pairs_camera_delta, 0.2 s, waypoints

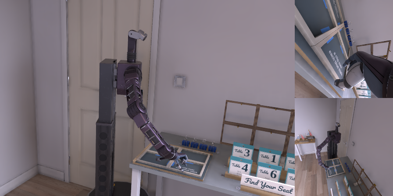R 213 406 1593, 50 86 9, 44 -34 83, 27, tips 13 12 105, 13 67 106, 5 37 63, -8 34 56, -18 33 50. Base. Camera 838, 6 -96 -26

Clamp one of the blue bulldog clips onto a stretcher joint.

position x=+4 y=-45 z=+21 rotation rx=+1.2 ry=-1.4 rz=+3.6 grip=+1 thumb thumb_x=+0 thumb_y=-1 thumb_z=+0 index index_x=+0 index_y=+0 index_z=+0 middle middle_x=+0 middle_y=+0 middle_z=+0 ring ring_x=+0 ring_y=+0 ring_z=+0 little little_x=+0 little_y=+0 little_z=+0 | base forward=+0 left=+0 turn_left=+0.0
